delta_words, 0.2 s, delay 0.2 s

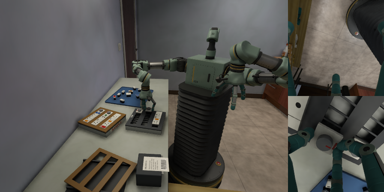R 8 582 1014, 2 100 -2, -97 3 25, 28, tips 0 -48 148, 6 7 145, -6 7 145. L 428 364 715, 0 100 0, -70 0 72, 142, tips 0 82 147, 71 -41 147, -71 -41 147. Base. Camera 658, -1 43 90, 100 1 0

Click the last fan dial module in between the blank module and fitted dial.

R down 20 tipaway 0 close 14t500522496i489489491m512489491 L right 0
